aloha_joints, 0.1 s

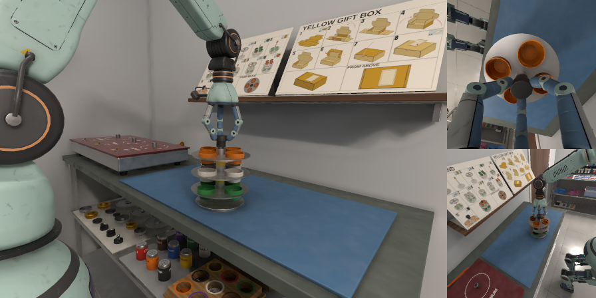R joints -5 10 103 -1 58 14, 437 36 214, 0 1 -100, 99 -16 0, 33, tips 0 -25 146, 21 12 146, -21 12 146. Torso joints 230. Base. Camera -63 -448 291, 72 68 -17, 69 -72 2
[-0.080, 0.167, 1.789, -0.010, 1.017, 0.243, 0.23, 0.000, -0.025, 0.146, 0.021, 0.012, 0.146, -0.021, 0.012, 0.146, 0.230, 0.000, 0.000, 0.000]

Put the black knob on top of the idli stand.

[-0.079, 0.165, 1.795, -0.010, 1.010, 0.696, 0.13, 0.000, -0.015, 0.143, 0.007, 0.005, 0.140, -0.009, 0.004, 0.140, 0.230, 0.000, 0.000, 0.000]
